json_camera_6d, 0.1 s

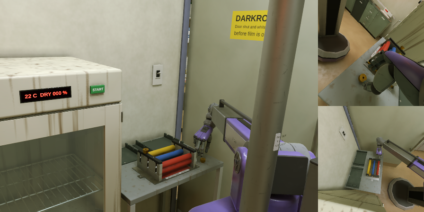R 230 238 1428, -5 96 27, -66 17 -73, 41, tips 15 19 122, 23 75 123, 6 75 123, -8 31 78, -18 32 70. Base. Camera 652, 5 -96 -26
{"arm": {"position": [0.230, 0.238, 1.428], "rotation": [0.752, 0.208, -0.625, -0.657, 0.171, -0.734], "gripper": 0.041, "thumb": [0.015, 0.019, 0.122], "index": [0.023, 0.075, 0.123], "middle": [0.006, 0.075, 0.123], "ring": [-0.008, 0.031, 0.078], "little": [-0.018, 0.032, 0.070]}, "base": [0.000, 0.000, 0.000]}

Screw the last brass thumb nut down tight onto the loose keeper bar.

{"arm": {"position": [0.231, 0.241, 1.429], "rotation": [0.752, 0.208, -0.625, -0.657, 0.171, -0.734], "gripper": 0.041, "thumb": [0.015, 0.020, 0.122], "index": [0.023, 0.075, 0.123], "middle": [0.006, 0.075, 0.123], "ring": [-0.008, 0.031, 0.077], "little": [-0.018, 0.032, 0.070]}, "base": [0.000, 0.000, 0.000]}
